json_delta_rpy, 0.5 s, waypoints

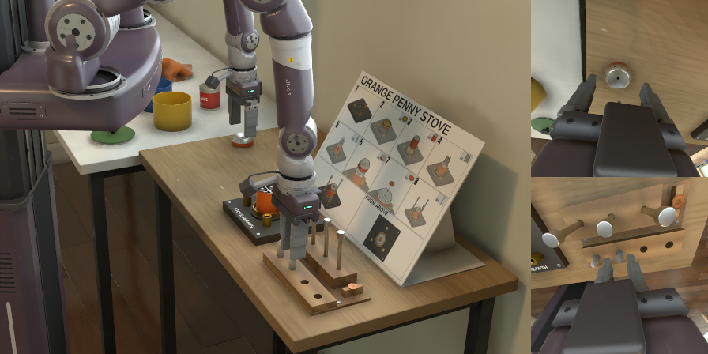R 416 -194 65, -1 0 -100, 44 -90 -1, 28. L 298 410 52, 0 1 -100, 46 -89 0, 80. Base. Camera 379 -1568 877, -1 90 -44, 100 2 1

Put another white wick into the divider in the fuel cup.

{"right": {"position": {"x": 0.1, "y": -0.2, "z": -7.4}, "rotation": {"roll": -0.3, "pitch": -0.2, "yaw": 0.0}}, "left": {"position": {"x": 0.0, "y": 0.3, "z": -0.2}}, "base": {"forward": 0.1, "left": -0.1, "turn_left": 0.0}}
